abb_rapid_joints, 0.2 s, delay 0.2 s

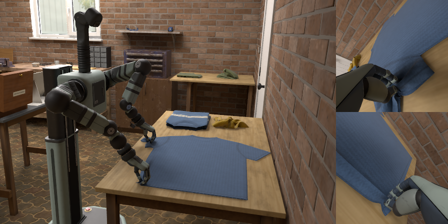R joints 116 68 33 113 25 25 -60, 479 -341 812, 2 0 -100, 100 2 2, 0, tips 12 35 103, 14 47 104, 4 47 104, -10 43 102. L joints 115 -14 36 134 66 31 73, 374 124 812, 3 2 -100, -93 -36 -4, 0, tips 11 -40 101, 21 -43 104, 3 -47 105, -10 -43 102. Torso joints 705. Base. Camera 849 -1475 1438, -22 94 -26, 97 23 2
T_ROB_R: MoveAbsJ [116.4,68.0,33.3,112.8,24.6,24.7,-60.0], vmax, fine, tool0;
T_ROB_R: g_MoveTo 0.0;
T_ROB_R: Set_thumb [12.3,35.0,102.5];
T_ROB_R: Set_index [13.8,47.4,104.3];
T_ROB_R: Set_middle [3.8,46.8,104.2];
T_ROB_R: Set_ring [-10.2,43.0,102.4];
T_ROB_L: MoveAbsJ [115.4,-14.5,35.8,133.9,65.9,31.5,73.4], vmax, fine, tool0;
T_ROB_L: g_MoveTo 0.0;
T_ROB_L: Set_thumb [11.4,-39.8,100.9];
T_ROB_L: Set_index [21.4,-43.1,103.8];
T_ROB_L: Set_middle [3.1,-47.3,104.5];
T_ROB_L: Set_ring [-10.2,-42.9,102.5];
Set_torso [705.4];
Set_base [0.0,0.0,0.0];

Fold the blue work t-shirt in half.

T_ROB_R: MoveAbsJ [116.2,67.9,33.1,112.5,24.8,24.4,-60.0], vmax, fine, tool0;
T_ROB_R: Set_thumb [16.7,61.1,88.2];
T_ROB_R: Set_index [16.8,30.6,97.1];
T_ROB_R: Set_middle [4.0,37.8,100.2];
T_ROB_R: Set_ring [-10.1,42.6,102.3];
T_ROB_L: MoveAbsJ [115.9,-13.8,36.0,134.2,65.2,31.6,72.0], vmax, fine, tool0;
T_ROB_L: Set_thumb [16.6,-61.7,87.9];
T_ROB_L: Set_index [16.2,-30.6,97.0];
T_ROB_L: Set_middle [3.5,-37.2,100.5];
T_ROB_L: Set_ring [-10.2,-41.8,102.5];
Set_base [-0.1,0.0,0.0];
